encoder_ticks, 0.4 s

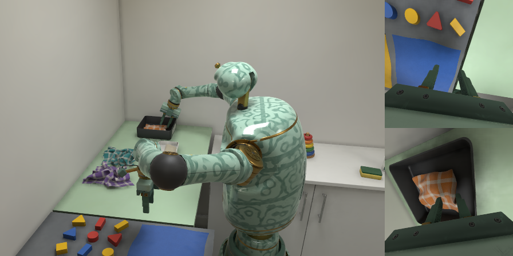R joints 102 75 -104 63 -96 66 54, 549 -627 58, 36 0 -93, -93 -5 -36, 32. L joints 136 53 -126 130 -105 84 45, 409 231 124, 0 0 -100, 1 -100 0, 47. Torso joints 228. Base. Camera 128 1188 857, 13 -91 -40, -99 -15 3
3212,2905,861,2767,961,2798,2662,32,3590,2655,612,3527,849,3006,2562,47,228,0,0,2048

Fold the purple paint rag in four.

3305,2945,883,2829,862,2924,2661,32,3590,2654,612,3526,849,3006,2562,47,228,0,0,2048
